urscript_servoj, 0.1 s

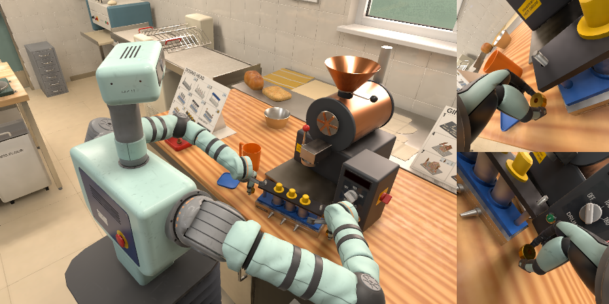R joints 34 70 -48 104 69 -52 40, 483 -312 54, 0 0 -100, 95 33 0, 14, tips 13 21 104, 13 58 105, 6 37 55. L joints 73 25 -85 96 75 -113 152, 464 26 53, 0 0 -100, -91 -42 0, 13, tips 13 -22 104, 12 -58 105, 6 -37 56. Torso joints 346. Base. Camera -247 -559 870, 58 58 -57, 70 -71 -1
servoj([0.5924, 1.2220, -0.8295, 1.8112, 1.2019, -0.8990, 0.7017]) # right
rq_move(210) # right
set_thumb([0.013, 0.021, 0.104]) # right
set_index([0.013, 0.058, 0.105]) # right
set_middle([0.006, 0.037, 0.055]) # right
servoj([1.2706, 0.4341, -1.4825, 1.6748, 1.3072, -1.9668, 2.6592]) # left
rq_move(214) # left
set_thumb([0.013, -0.022, 0.104]) # left
set_index([0.012, -0.058, 0.105]) # left
set_middle([0.006, -0.037, 0.056]) # left
set_torso([0.346])
set_base([0.000, 0.000, 0.0000])

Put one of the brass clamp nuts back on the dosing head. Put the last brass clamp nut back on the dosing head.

servoj([0.7039, 1.2835, -0.8569, 1.7591, 1.6131, -0.8777, 0.1887]) # right
rq_move(254) # right
set_thumb([0.013, 0.034, 0.101]) # right
set_index([0.014, 0.047, 0.102]) # right
set_middle([0.006, 0.037, 0.054]) # right
servoj([1.3711, 0.4259, -1.4542, 1.6826, 1.4980, -2.0893, 2.7841]) # left
rq_move(255) # left
set_thumb([0.014, -0.039, 0.099]) # left
set_index([0.015, -0.040, 0.100]) # left
set_middle([0.006, -0.037, 0.054]) # left
